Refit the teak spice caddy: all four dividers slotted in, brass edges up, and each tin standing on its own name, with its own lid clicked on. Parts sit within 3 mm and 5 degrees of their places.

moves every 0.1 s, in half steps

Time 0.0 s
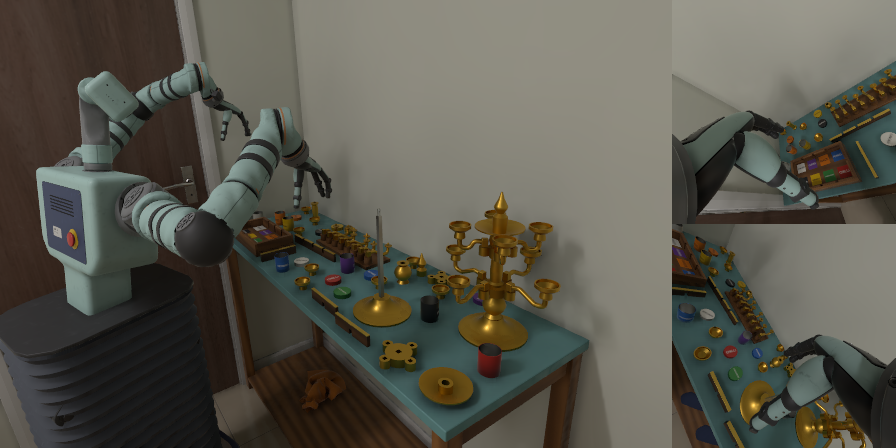C520 R481568485500600500561500579081t513490603i518589604m503590605e443559407 L419540581500600500439500421081t513510603i518411604m503410605e340514597

R496496499 L496496499m500501500
R488496509500504500500 L496490499t500494501i500506501m500506500
R475494524500508500500 L496480499t500489501i500511501m500512500
R458490543500514500500 L496480499t500489501i500512501m500512500
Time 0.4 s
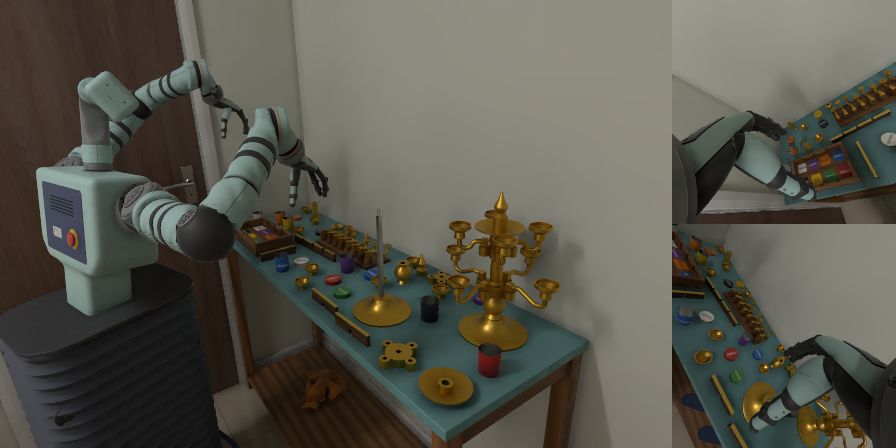C520 R478567489499600500565501576081t513490603i518589604m503590605e443557408 L419538581500600500439500421071t513503605i518420606m503419605e340513596

R440490560500522500500 L497488500t500488500i500511500m500512500
R430490573500526500500e538452543 Lt500489500i500511500m500512500
R428488576501526498500e546448562 Lt500488500i500511500m500512500
R428486576503526500500e547440578 Lt500488500i500511500m500512500
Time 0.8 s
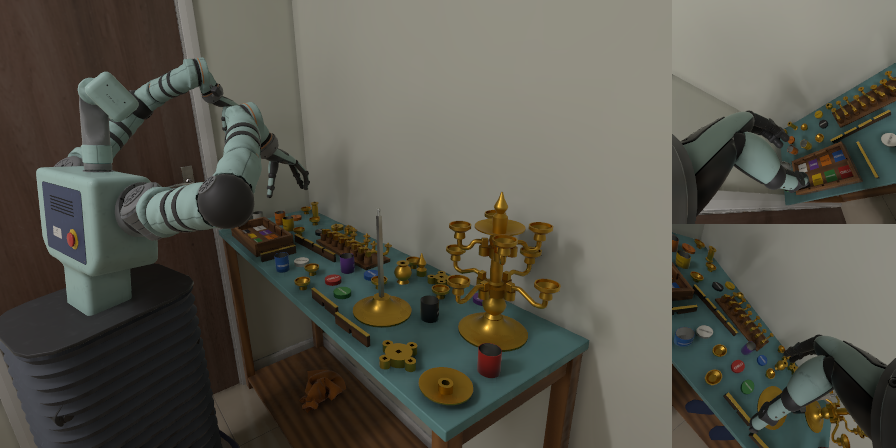C520 R464566504500600500578500562081t513490603i518589604m503590605e451547417 L419537581500600500439500421044t513490605i518433606m503433605e340513596

R426488575502526501500e546436592 Lt500489500i500512500m500512500
R428488573502526501500e540430607 Lt500490500i500506500m500505500
R426488575502528501500e527428618 Lt500497500i500506500m500505500
R426488575502528501500e512426627 Lt500497500
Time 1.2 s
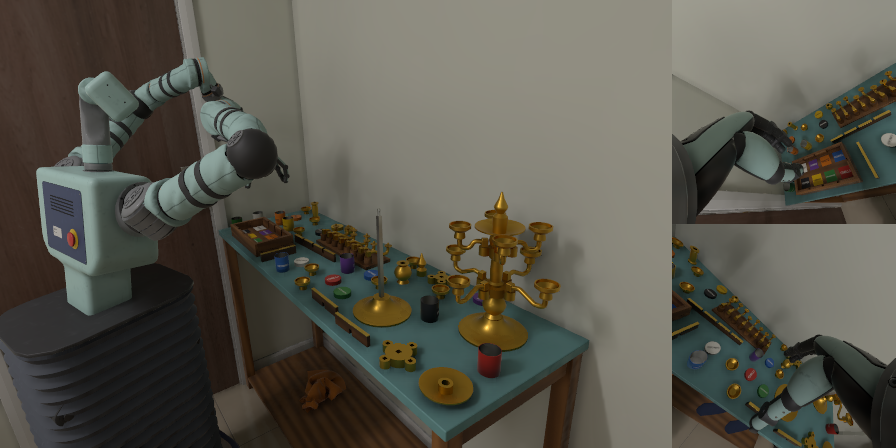C520 R448564521500600500589500545081t513490603i518589604m503590605e459532440 L419537581500600500439500421026t513480605i518442606m504442605e340513596

R426488575500526500500e497430628 Lt500496499i500505499m500503499
R436490565500522500500 Lt501484496i500511497m500506498
R451492548503518500500 Lt500496499i500502499m500501499
R470492527503512500500 Lt500502501i500497501m500499501
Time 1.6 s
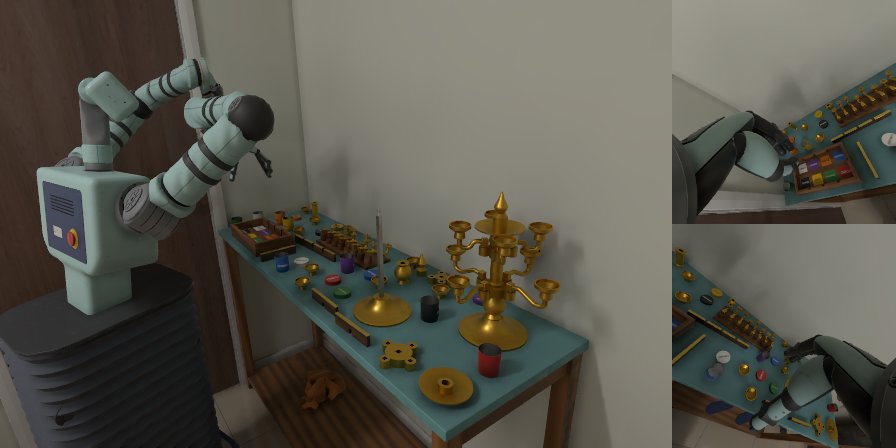C520 R436562534501600500595499530081t513490603i518589604m503590605e456518464 L419537581500600500439500421012t513472603i518449604m504446604e340513595

R487496508
R496498499
Lt500502500
hold
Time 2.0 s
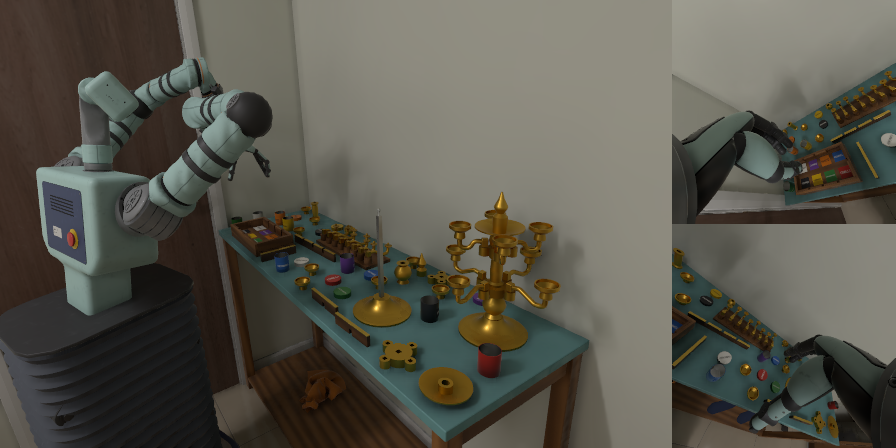C520 R436562534500600500596500529081t513490603i518589604m503590605e455516466 L419537581500600500439500421021t513477605i518444606m504444605e340513595

hold
L494496501
R494494498 L493494500
hold
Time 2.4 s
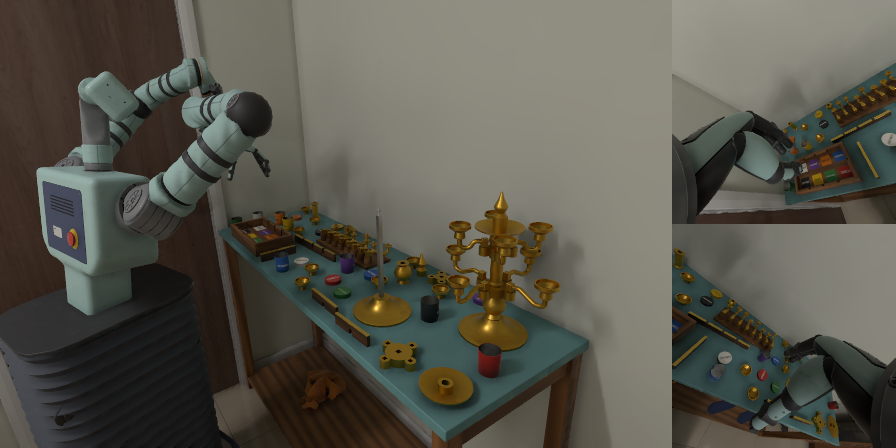C520 R435562534500600500596500529081t513490603i518589604m503590605e455516466 L419537581500600500439500421021t513478604i518444606m504444605e340512596

hold
R497496500
hold
hold
B503494492
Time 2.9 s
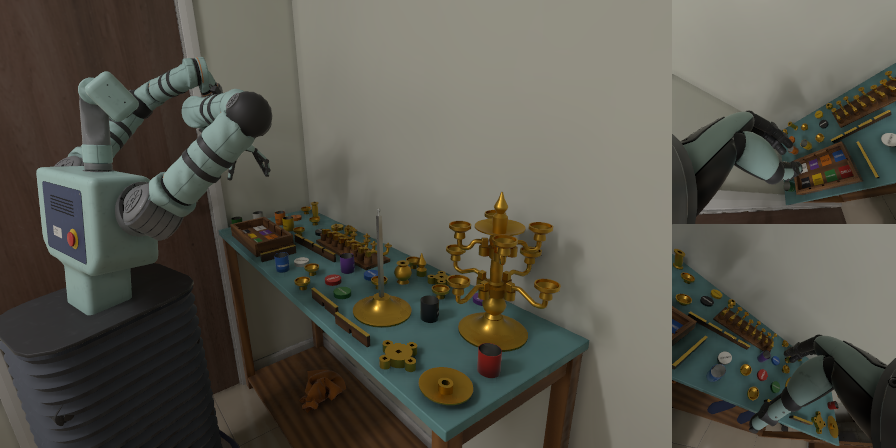C520 R435562534500600500596500529081t513490603i518589604m503590605e455516466 L419537581500600500439500421021t513478604i518444606m504444605e340512596

B507483476
B512471460
B516460447
B518453439
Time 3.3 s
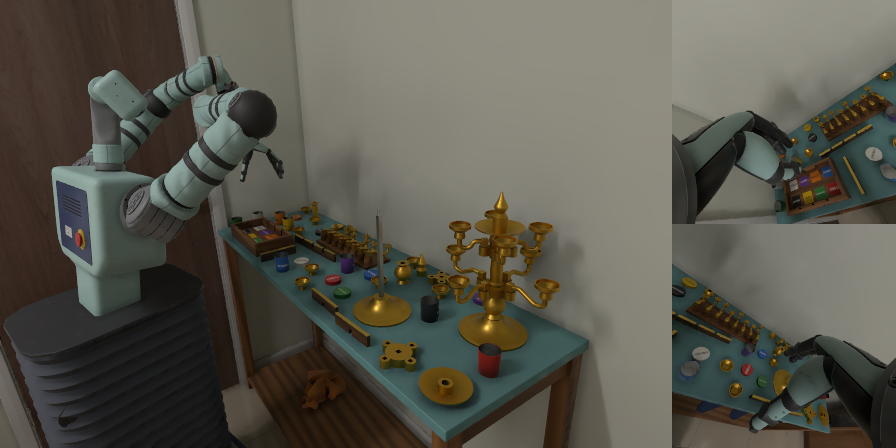C520 R450561521501600499598499519081t513490603i518589604m503590605e463517449 L439537569500600499430500428021t513478604i518444606m504444605e364513591

B519451435
B518454437
B516460445
B513469458
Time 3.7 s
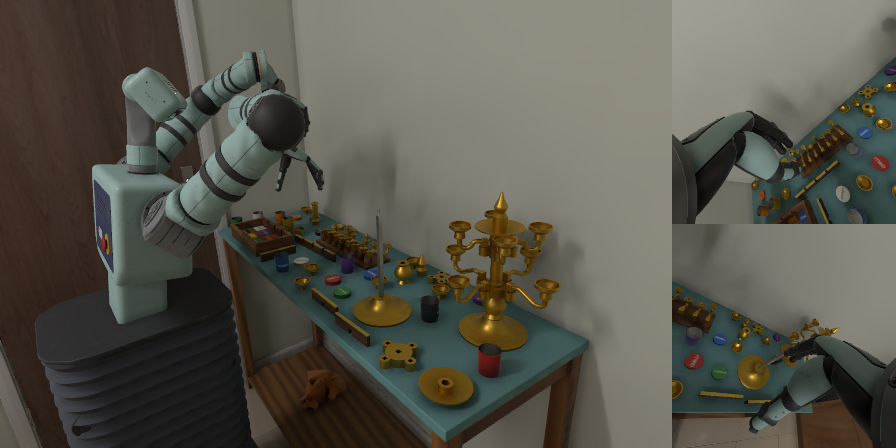C520 R476562492500600500600500500081t513490603i518589604m503590605e473516421 L474537541499600500418500442021t513478604i518444606m504444605e401512579

B508480474
B503492489
hold
L490496507
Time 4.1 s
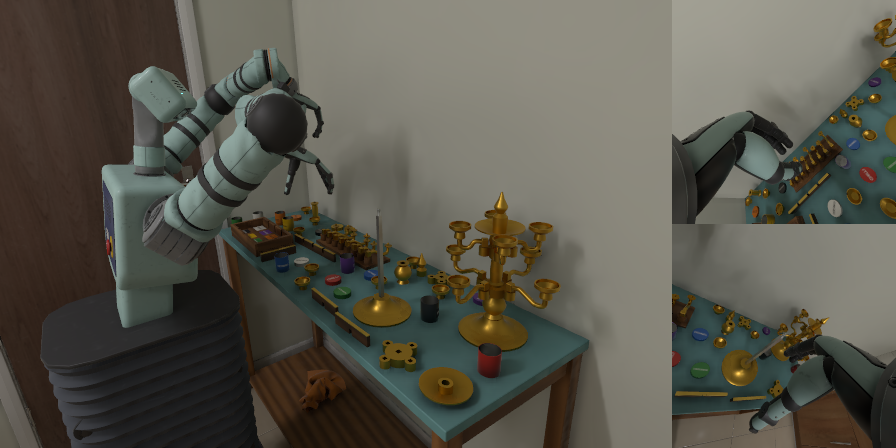C520 R480562484500600500600500495081t513490603i518589604m503590605e475516414 L481537533499600500416500446021t513478604i518444606m504444605e410512575

hold
hold
hold
hold
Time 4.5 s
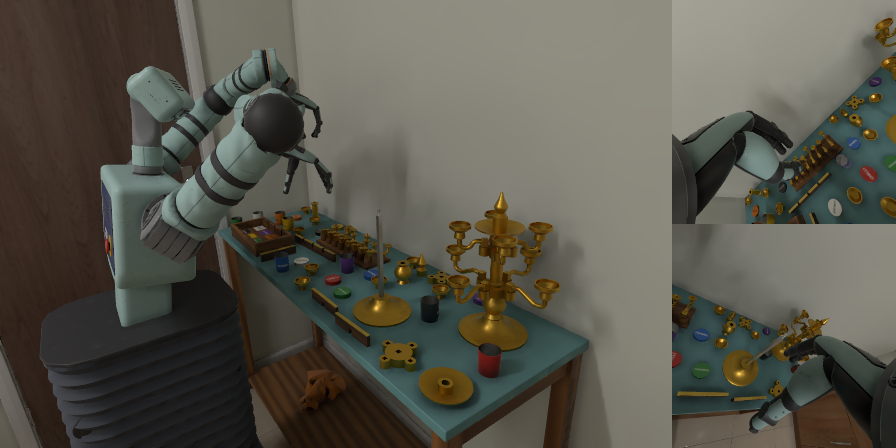C520 R480562485500600500600500495081t513490603i518589604m503590605e475516414 L480537534500600500416500446021t513478604i518444606m504444605e411512574

hold
hold
L496500505
L508516516500496497500
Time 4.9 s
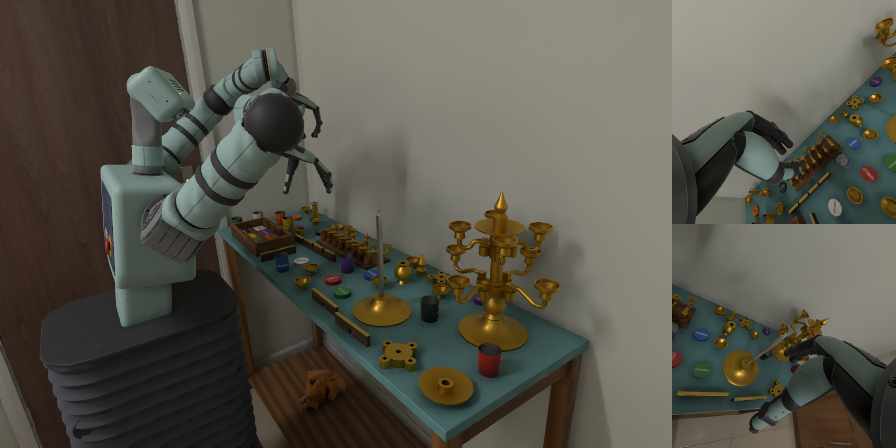C520 R480562485500600500600499495081t513490603i518589604m503590605e475516414 L480537534500600500416500446021t513478604i518444606m504444605e411513575

L528550546501488496500e502524524
L546596589500480493500e498538543
L552642627501476488500e492556561
L539684652506480489500e487572570
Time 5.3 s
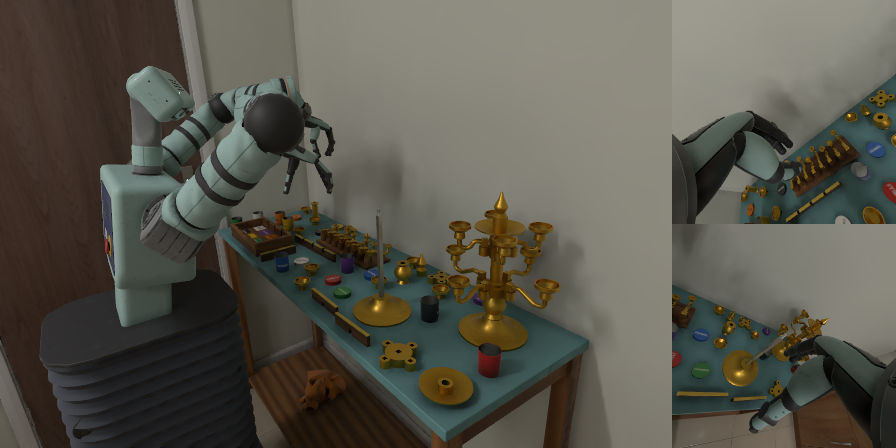C520 R480562485500600500600500495081t513490603i518589604m503590605e475516414 L489557552505600501424504436021t513478604i518444606m504444605e410521583

L510716657506490492500e477586578
L473730642504500498500e466586575
L438726613502510504500e459582564
L416700579497516508500e459570552
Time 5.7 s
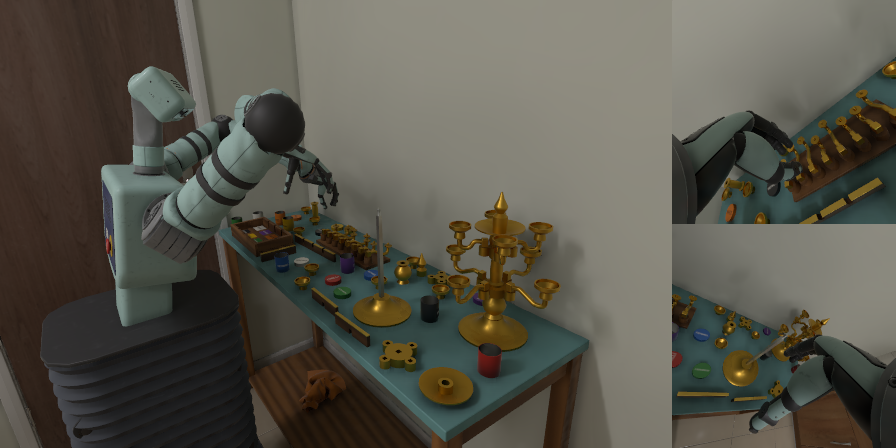C520 R480562485500600500600500495081t513490603i518589604m503590605e475516414 L486606583506600504425507435021t513478604i518444606m504444605e403538599

L412658547493516510500e461552538
L432602521494512508500e475536524
L464544508496506505500
L489512502
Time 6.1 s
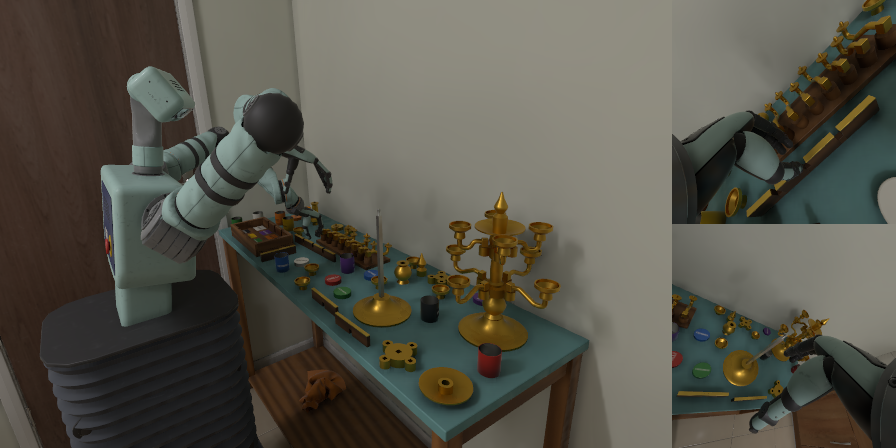C520 R479562485500600500600500495081t513490603i518589604m503590605e475516414 L472630589501600500419500442021t513478604i518444606m504444605e397546605

hold
hold
hold
hold
hold
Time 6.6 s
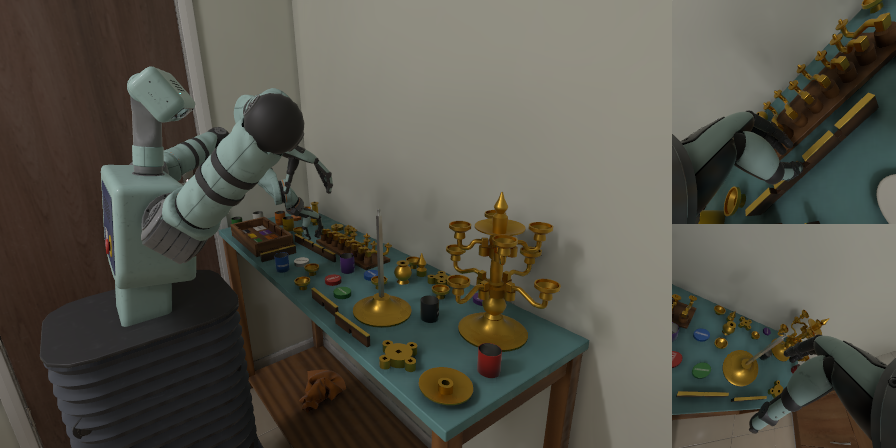C520 R480562485500600500600500495081t513490603i518589604m503590605e475516414 L472631589500600500419500442021t513478604i518444606m504444605e397546605

L501496496
hold
hold
L497498498
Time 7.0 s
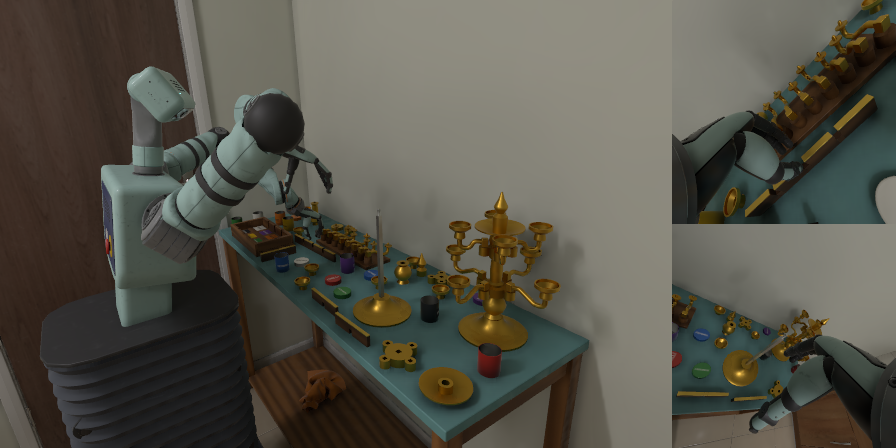C520 R480562485500600500600500495081t513490603i518589604m503590605e475516414 L472631589500600500419500442021t513478604i518444606m504444605e397546605

L496510499
L496524499
L496536499
L496542499
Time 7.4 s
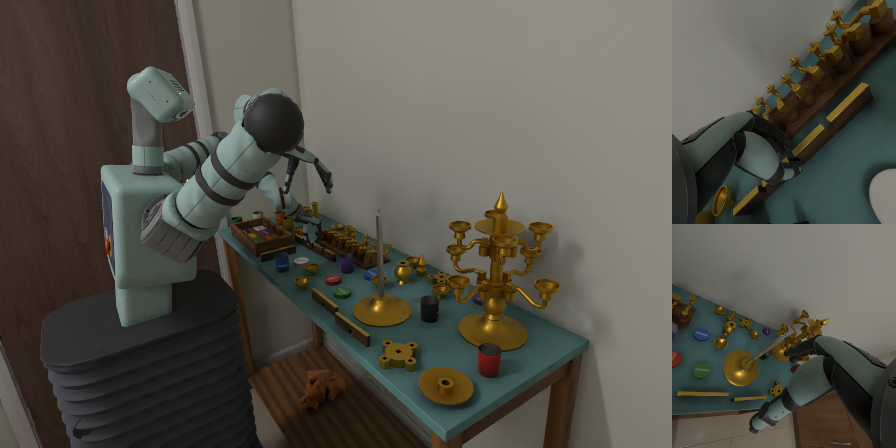C520 R480562485500600500600500495081t513490603i518589604m503590605e475516414 L472637589500600500419500442021t513478604i518444606m504444605e398550605

L498532499
L498518499
hold
L498498499
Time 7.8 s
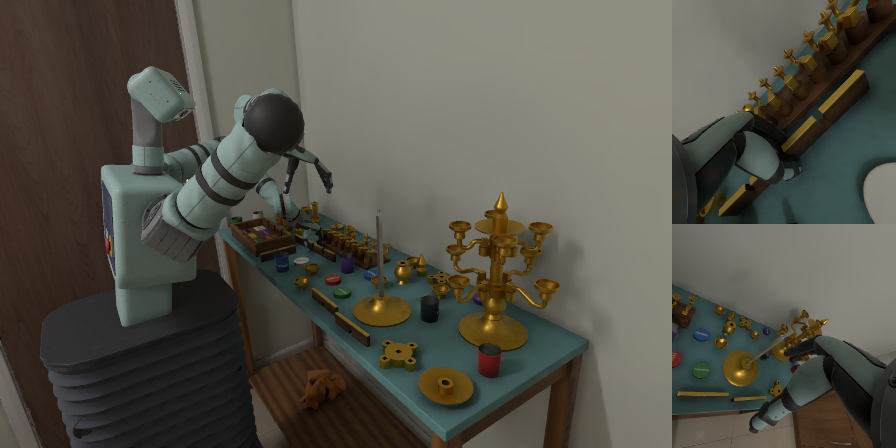C520 R480562485500600500600500495081t513490603i518589604m503590605e475516414 L472641588500600500419500442021t513478604i518444606m504444605e399554605

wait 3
Lt500495500i500506500m500505500
hold
Li500507500m500506500
Lt500496500i500507499m500506499
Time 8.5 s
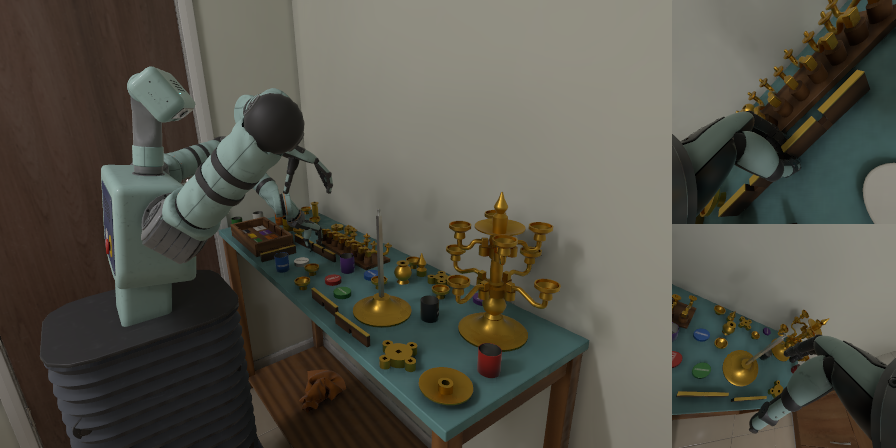C520 R480562485500600500600500495081t513490603i518589604m503590605e475516414 L472641588500600500419500442012t513474604i518449606m504448606e399554605

Lt500496500i500507499m500506499
Lt500496500i500506500m500505500
Lt500501500i500501500m500504500
Lt500496499i500503499m500500499
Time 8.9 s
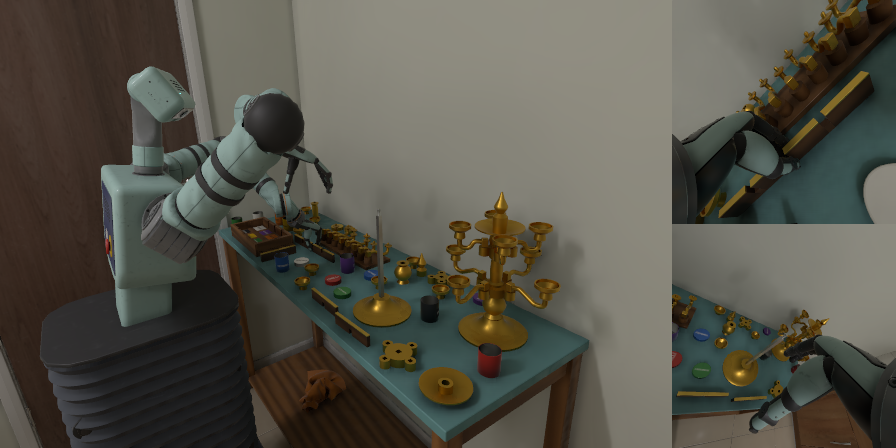C520 R480562485500600500600500495081t513490603i518589604m503590605e475516414 L472641588500600500419500442007t513472605i518454606m503453606e399554605

Lt501490497i499506497m500501498
Lt501485495i499508496m500502498
L498486499
L498466499t501486495i499510496m500505498e501474496
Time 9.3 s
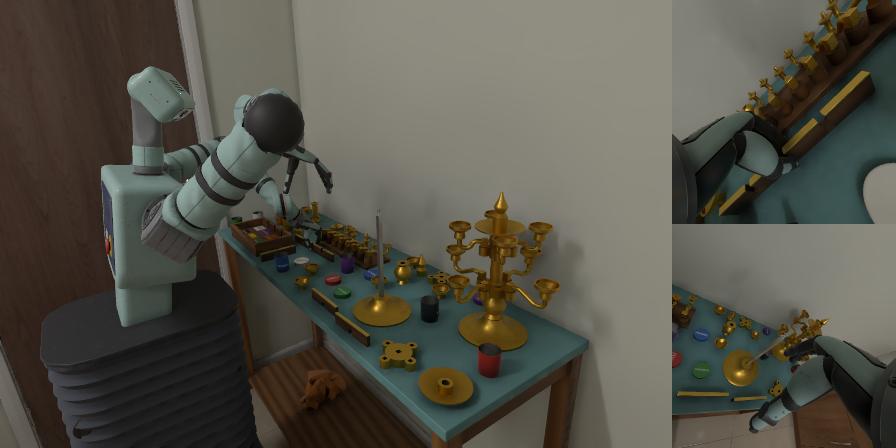C520 R480562485500600500600500495081t513490603i518589604m503590605e475516414 L472641588500600500419500442005t513470604i517454605m503453605e399553605

L492442504
L477420510503500500500t502487496
L456420525505502496500
L433438540505504494500
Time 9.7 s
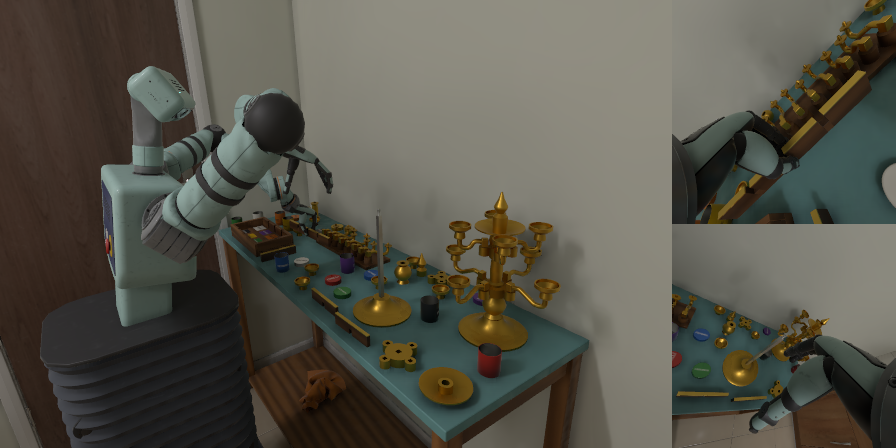C520 R480562485500600500600500495081t513490603i518589604m503590605e475516414 L467626591502600502419503442004t513471604i517454605m503453605e390543607

L416462549505504494500
L408482553505504494500
L405494556506504492500
L406498555506504492500e386502502
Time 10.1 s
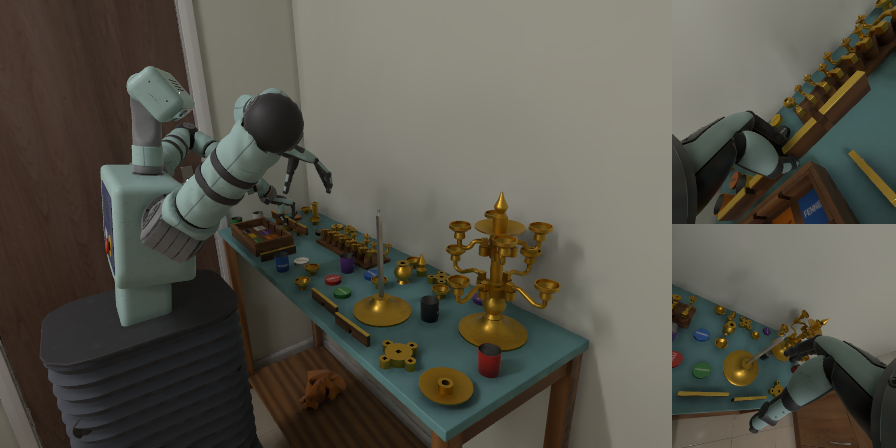C520 R480562485500600500600500495081t513490603i518589604m503590605e475516414 L448621603508600506417510445004t513471604i517454605m503453605e365542612

L406498555506504492500
L408496553506504492500
L410498553506502492500
L416502549505502494500
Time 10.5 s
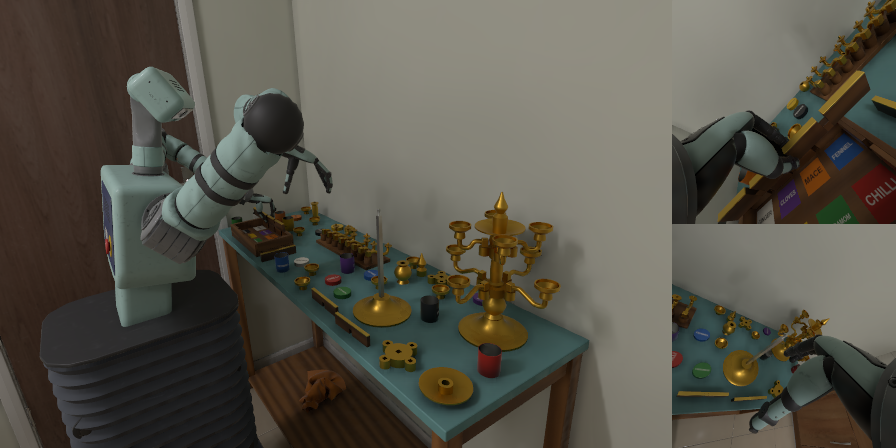C520 R479562485500600500600500495081t513490603i518589604m503590605e475516414 L428621615515598510417518448004t513471604i517454605m503454605e339543608

L438510536504502495500
L470522517
L490520503
L498508499500500500500
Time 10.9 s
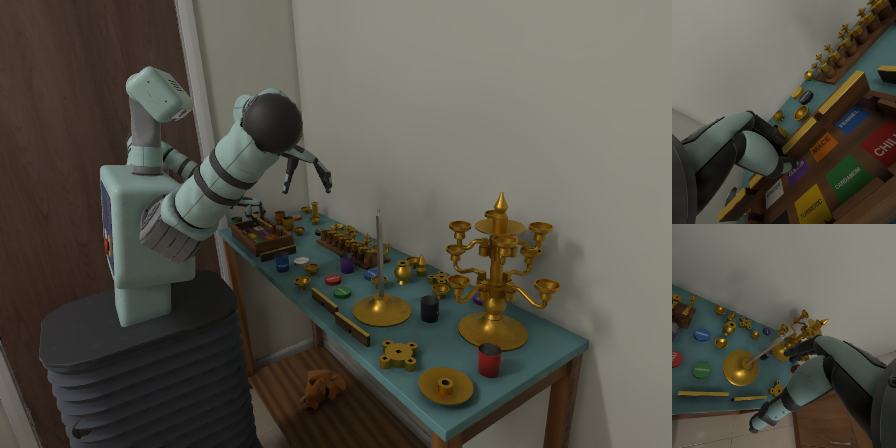C520 R479562485500600500600500495081t513490603i518589604m503590605e475516414 L420625621517598511416521449004t513471604i517454605m503454605e333543605

hold
Lt500487495m501503499
hold
hold
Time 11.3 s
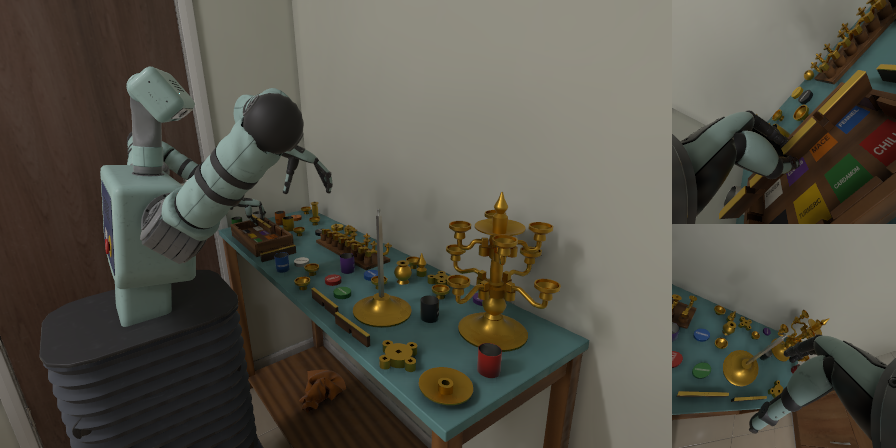C520 R479562485501600500600499495081t513490603i518589604m503590605e475516414 L420625621517598511416521449004t512470604i517454605m504453605e332543605

hold
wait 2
L500496497
hold
hold
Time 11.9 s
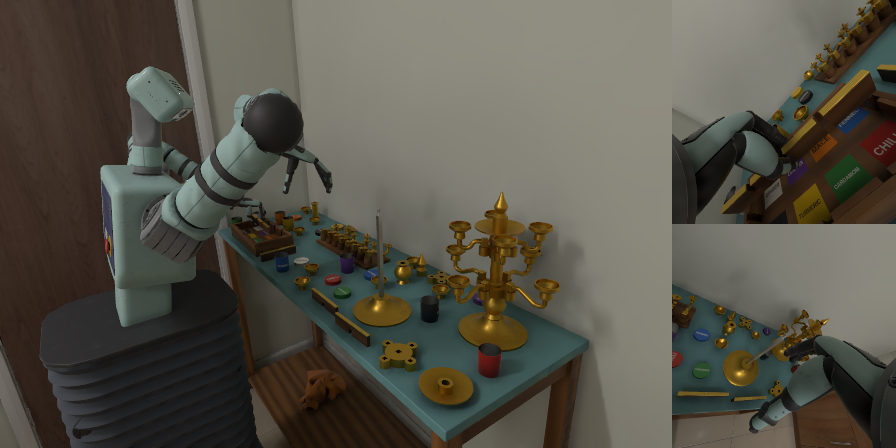C520 R480562485500600500600500495081t513490603i518589604m503590605e475516414 L420625621517598511416521449004t512470604i517454605m504453605e333543605

L501508498503494500500
L503516500505490496500
L503512500
L500506497503498500500
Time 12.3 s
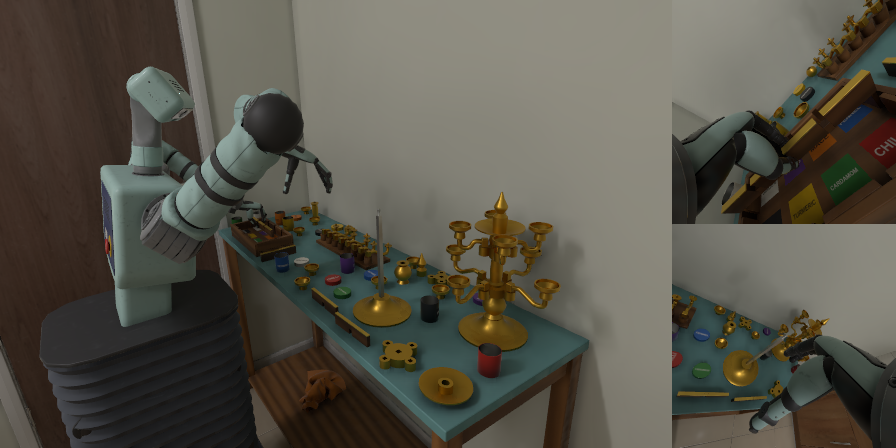C520 R480562485500600500600500495081t513490603i518589604m503590605e475516414 L420628621518597514419523446004t512471604i517454605m504453605e335545607

L498504496t502487496m500505498
L498504496
L499502494
L500500493
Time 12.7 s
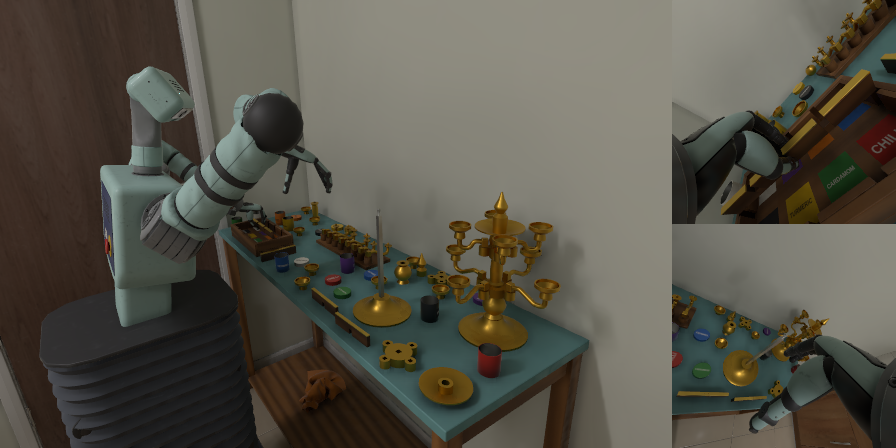C520 R479562485501600500600499495081t513490603i518589604m503590605e475516414 L420630620518597515419523446004t512471604i517454605m504453605e336545607

L499500492499500502500
L495500494498500503500
L497502498493500510500
L500502500490500517500
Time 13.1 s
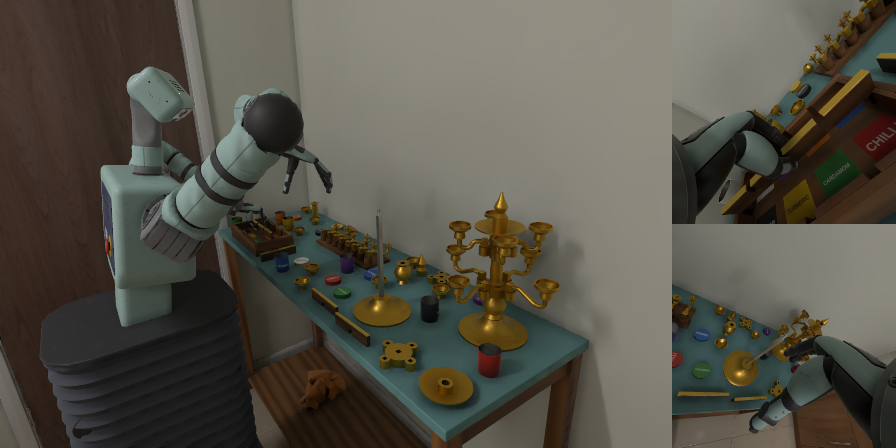C520 R480562485500600500600500495081t513490603i518589604m503590605e475516414 L420630620515598512418519445004t512470604i517454605m504453605e337545607

L503504502489500522500
L504504501487500520500e534488508
L503500500490500513500
hold
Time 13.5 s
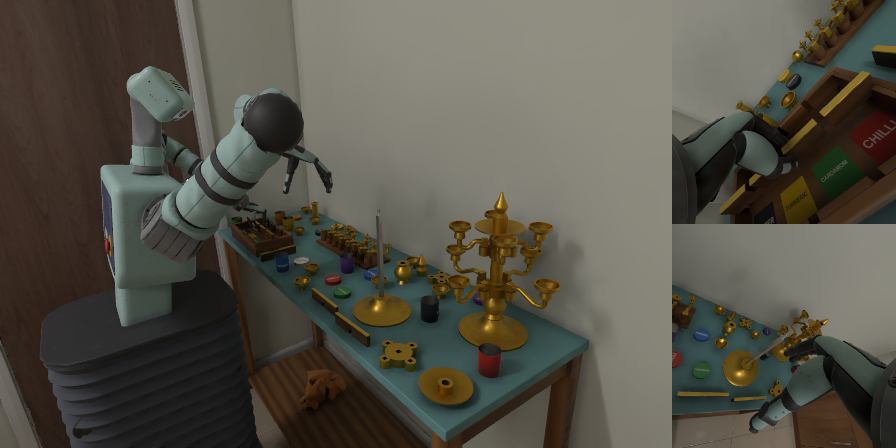C520 R480562485500600500600499495081t513490603i518589604m503590605e475516414 L420632620501600504417503444004t512470604i517454605m504453605e342543608

hold
hold
hold
L500508500500500503500
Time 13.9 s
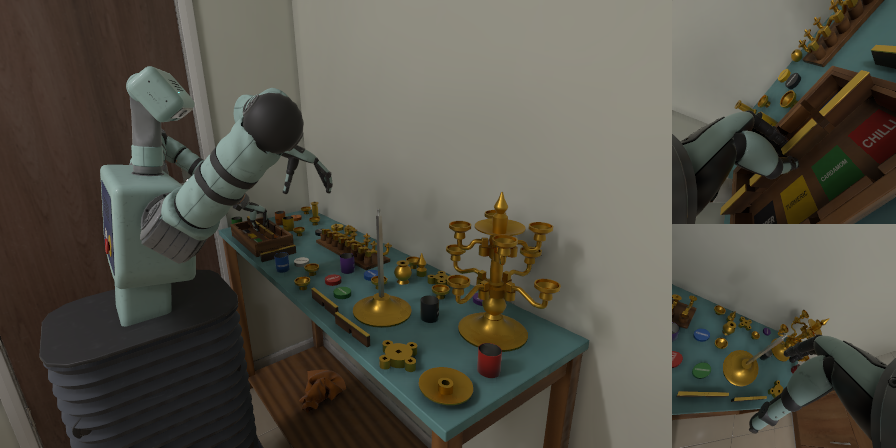C520 R479562485500600500600499495081t513490603i518589604m503590605e475516414 L420632620501600504417502444004t512470604i517454605m504453605e342543608

L500520500499500504500t503487496
L500522500
L500516497
L498508496
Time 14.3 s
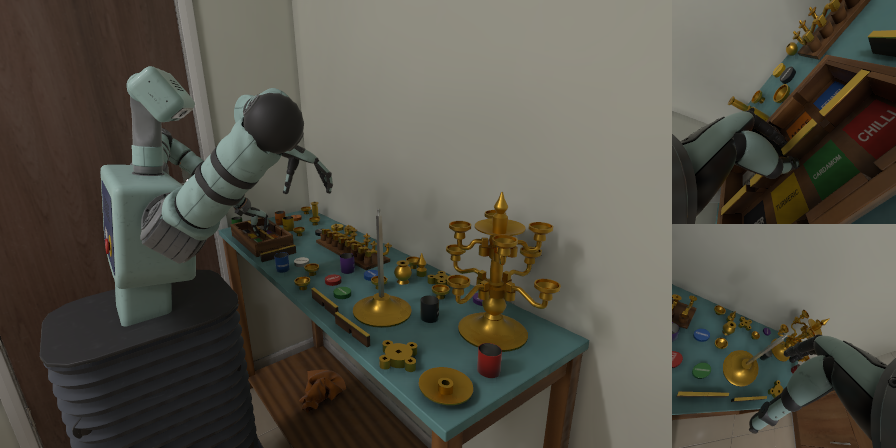C520 R480562485500600500600500495081t513490603i518589604m503590605e475516414 L420637621499600503417501444004t512471605i517454605m504453605e345544610

L500500497500500500500
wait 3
L498500499t502493498i500505498m500502499
Lt500499500i500499500m500500501
Lt500501500m500499500
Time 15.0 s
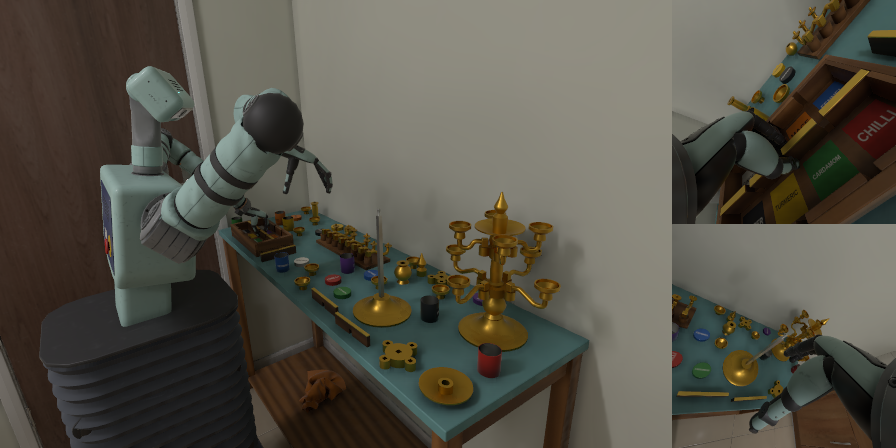C520 R480562485500600500600500495081t513490603i518589604m503590605e475516414 L420637620499600503417501444006t512472605i517453605m504453606e345544610

Lt500502500i500498500m500498500
L498496499t500502500i500498500m500498499
L498490499t500502500i500497500m500497500
L500476497t500506500i500491500m500492500
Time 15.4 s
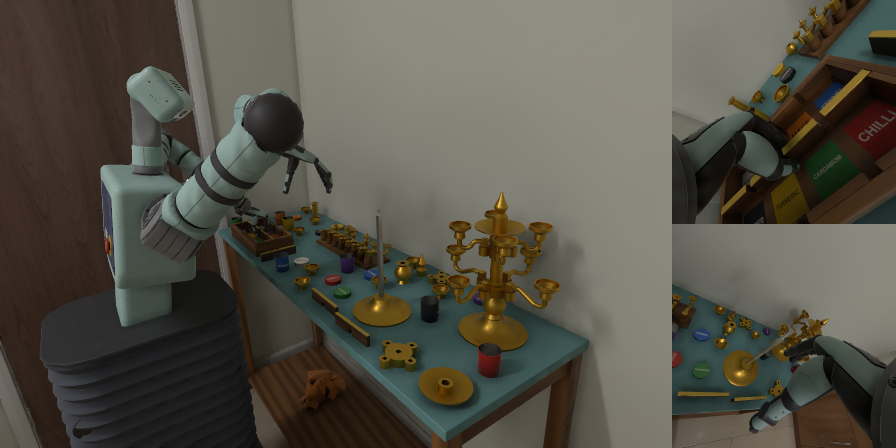C520 R480562485500600500600500495081t513490603i518589604m503590605e475516414 L420636621499600503417500444011t512474605i517451605m504450605e345544610

L499458494t501505500
L504442481t501503500
L513436462i501498500
L522454437
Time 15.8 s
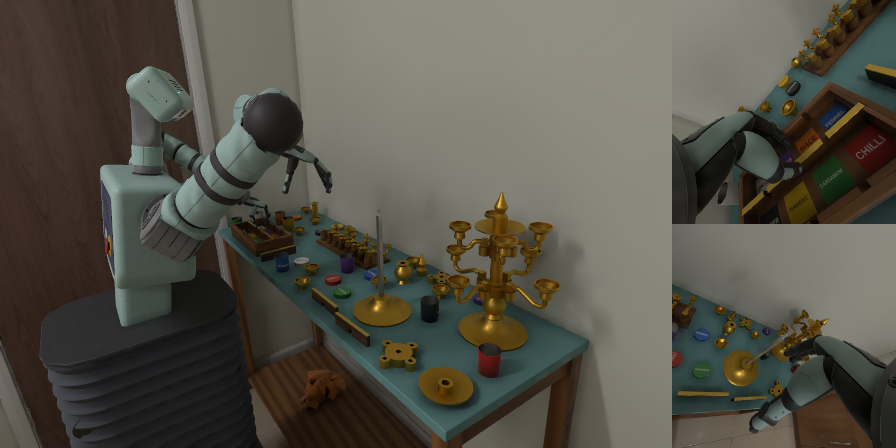C520 R479562485501600500600499495081t513490603i518589604m503590605e475516414 L422625615499600503417501444022t513478605i517444605m504444605e341541608

L531476416
L534486408497498500500
L535488406
L535488406
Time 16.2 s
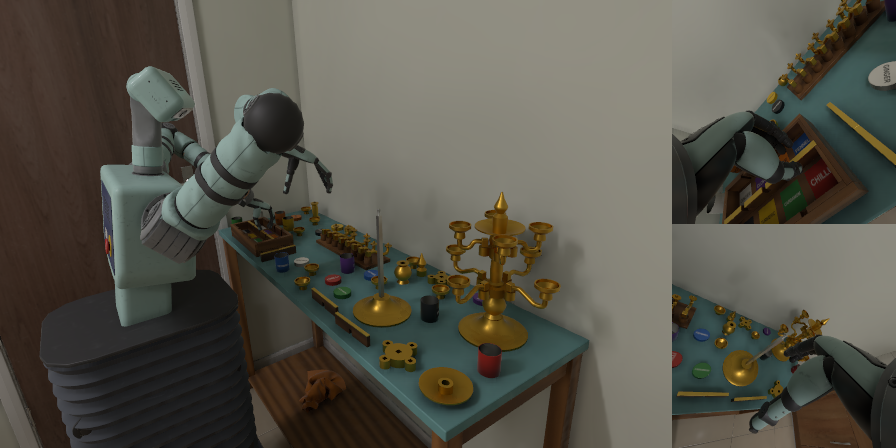C520 R480562485500600500600500495081t513490603i518589604m503590605e475516414 L430622595499600502418500443022t513478605i518444605m504444605e351540610

L533488410
L525490426
L517492448
L508494473
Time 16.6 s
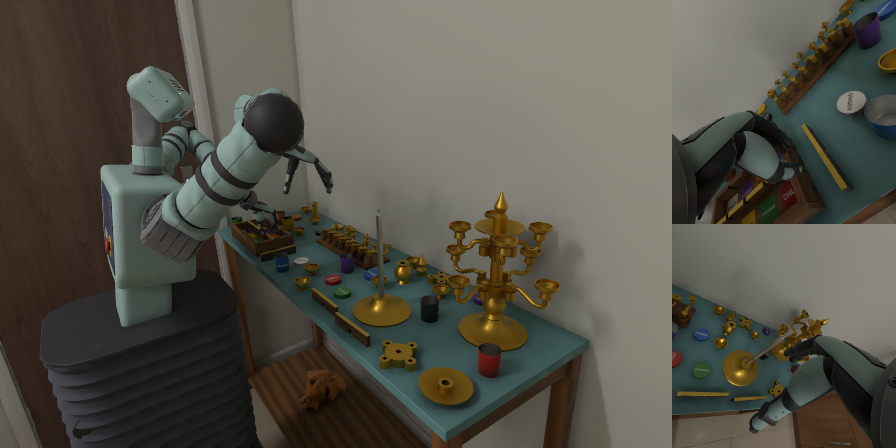C520 R480562485500600500600500495081t513490603i518589604m503590605e475516414 L435621581499600502418500443022t513478605i518444605m504444605e367540611

L500496490498500499500
hold
hold
hold
hold
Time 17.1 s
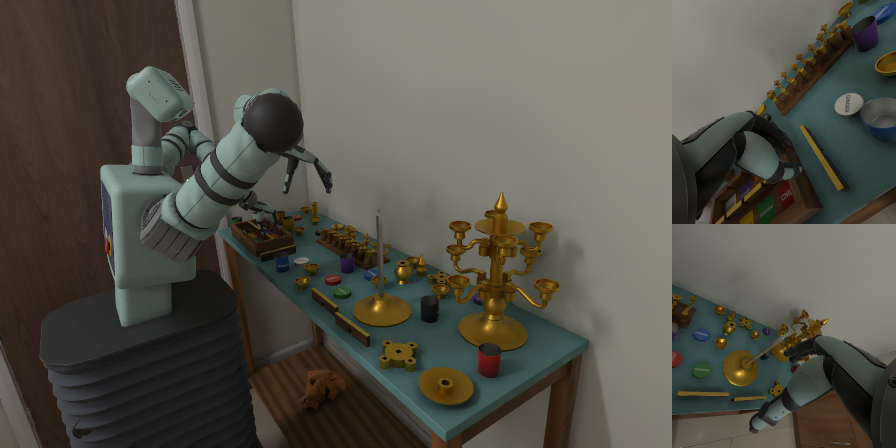C520 R480562485500600500600500495081t513490603i518589604m503590605e475516414 L435621581499600501418500443022t513478605i518444605m504444605e368540611

B500497500
B500490500
B500480500
B500470500
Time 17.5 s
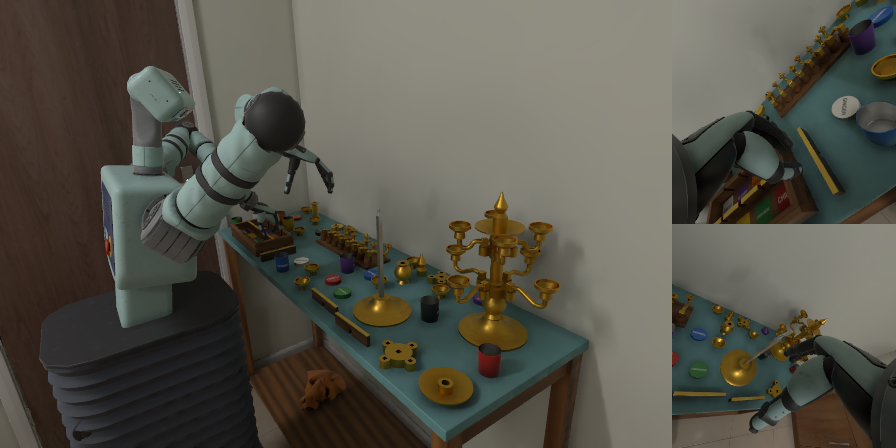C520 R481561483501600499600499495081t513490603i518589604m503590605e477516410 L437621578500600501418500443022t513478605i518444605m504444605e371540607

B500460499
B499452499
B499445500
B500439500
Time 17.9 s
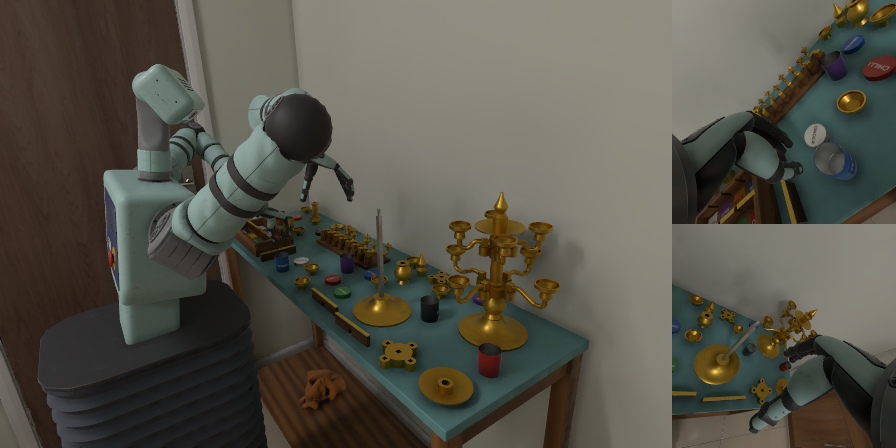C520 R493562464500600500600500495081t513490603i518589604m503590605e488516392 L449621560499600501417500444022t513478605i518444605m504444605e382540590

B500436499
L501498498 B499434499
B499433500
B500434500
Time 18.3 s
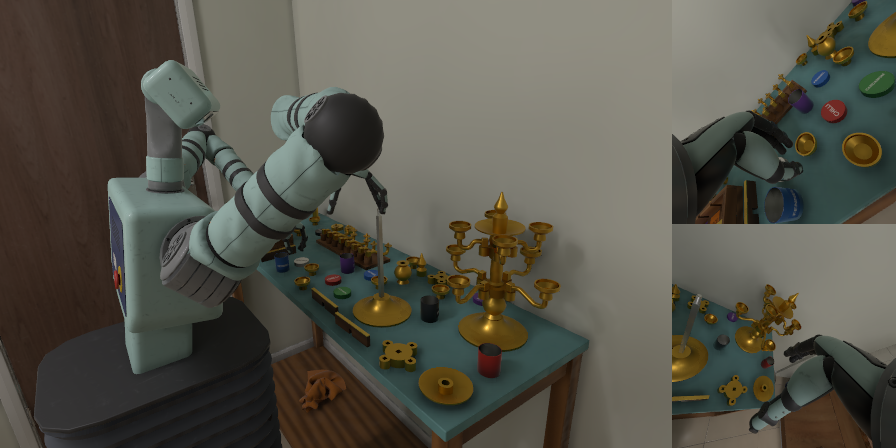C520 R508562439500600500600500495081t513490603i518589604m503590605e503516368 L464621535499600501417500444022t513478605i518444605m504444605e397540565

B500438499
B499443499
B499450499
B500458500
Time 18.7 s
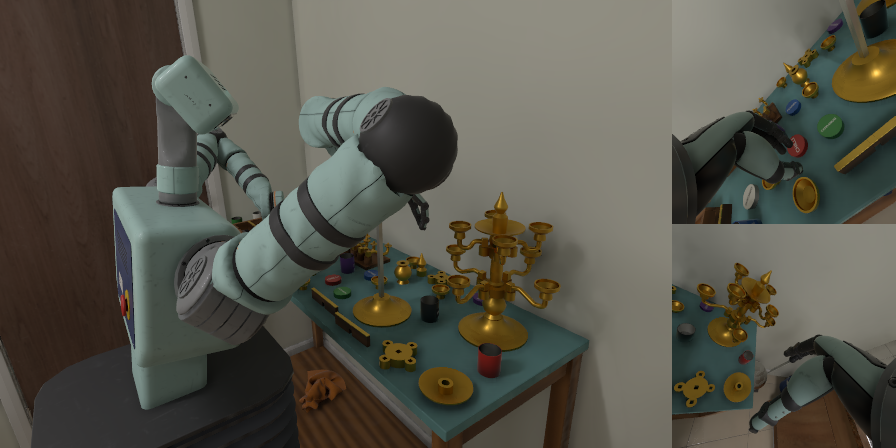C520 R522562417500600500600500495081t513490603i518589604m503590605e516516346 L478620513499600502417500444022t513478605i518444605m504444605e410540544

B500466500
B500476500
B500487500
hold
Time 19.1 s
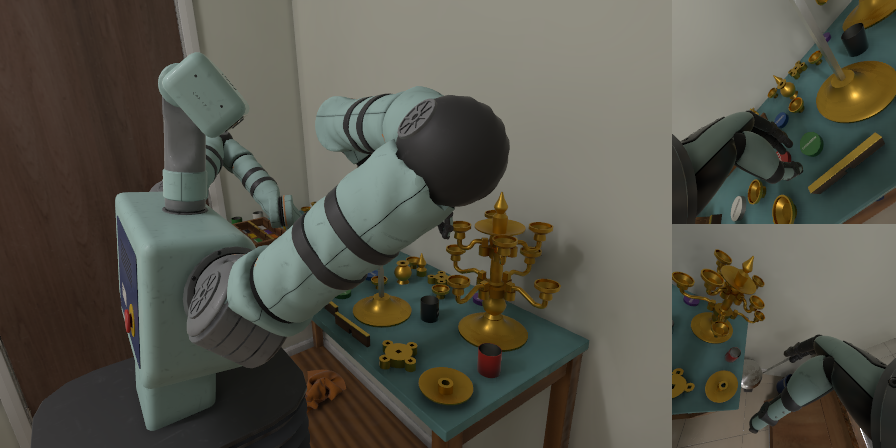C520 R528562407500600500600500495081t513490603i518589604m503590605e522516337 L484620503499600502417500444022t513478605i518444605m504444605e416540535

hold
hold
hold
hold
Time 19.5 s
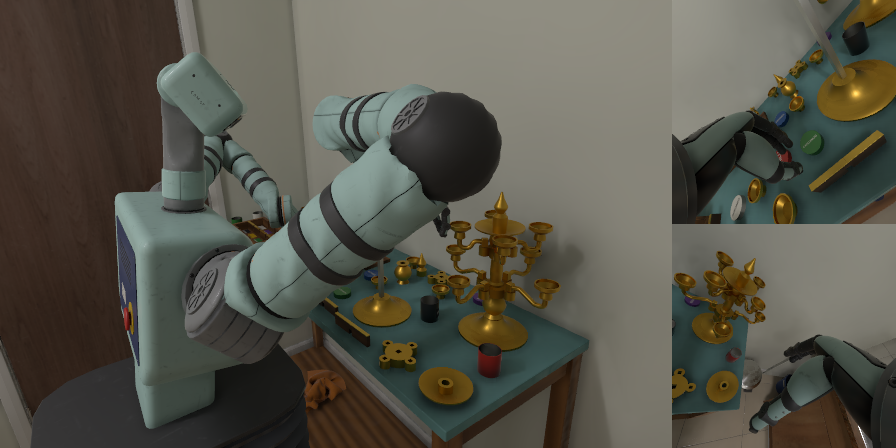C520 R527561408501600500600499495081t513490603i518589604m503590605e522516337 L483621504499600501417500444022t513478605i518444605m504444605e416540535

L509500472
L517504448
L525508426
L532510407
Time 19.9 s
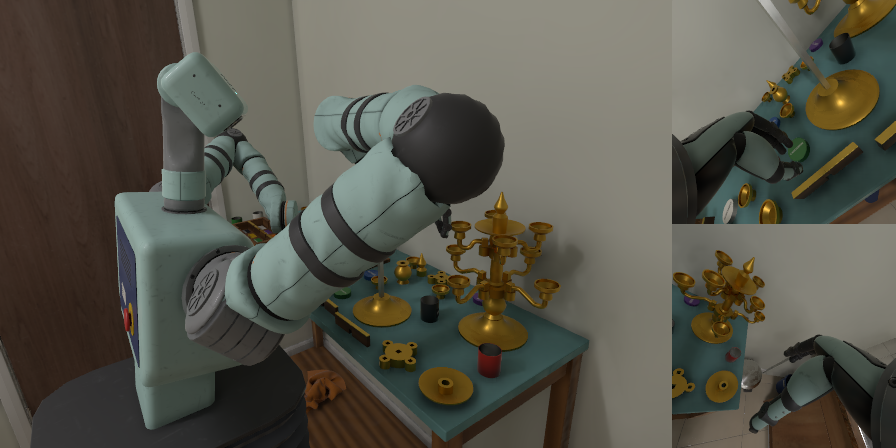C520 R527562408501600500600499495081t513490603i518589604m503590605e522516337 L487622494499600501417500444022t513478605i518444605m504444605e429541533

L534510398498500499500e632508451
L534510395e627504438
L530512403
L528514416498498499500
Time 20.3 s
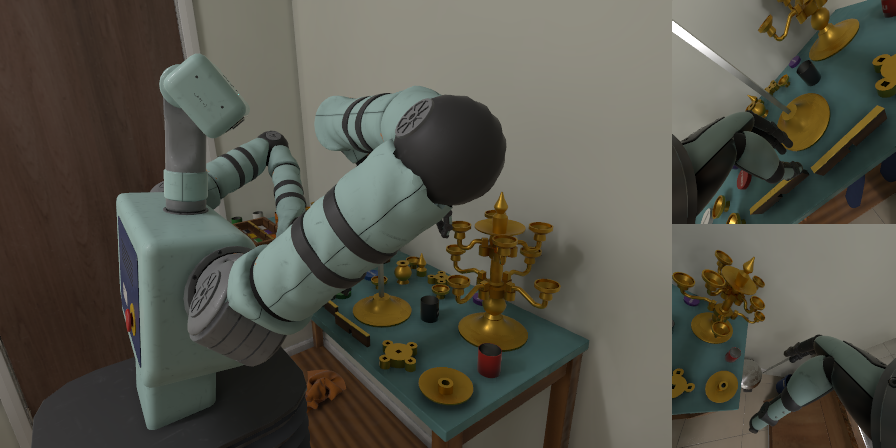C520 R527562408500600500600500495081t513490603i518589604m503590605e522516337 L495625473499600501417500444022t513478605i518444605m504444605e457543520

L514522448
L503526480
L500518497
hold
